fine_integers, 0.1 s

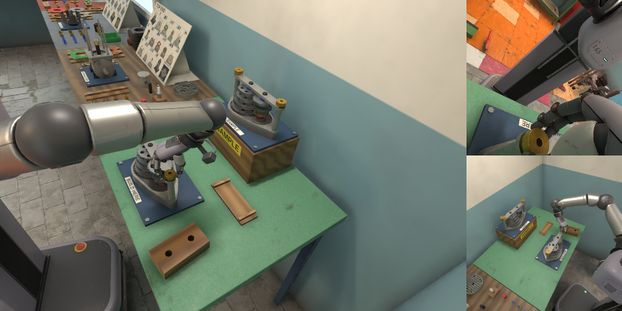R 461 -116 139, 0 0 -100, -97 23 0, 22, tips 12 22 105, 21 56 106, 5 57 105, -8 37 46. Base. Camera 424 -593 636, 29 69 -67, 95 -30 10
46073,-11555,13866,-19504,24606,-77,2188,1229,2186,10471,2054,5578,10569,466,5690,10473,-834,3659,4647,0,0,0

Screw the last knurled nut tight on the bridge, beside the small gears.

46045,-11616,13791,-11345,29322,72,743,1508,4235,9864,1857,4512,10260,483,4826,10217,-833,3667,4650,2,-2,-2
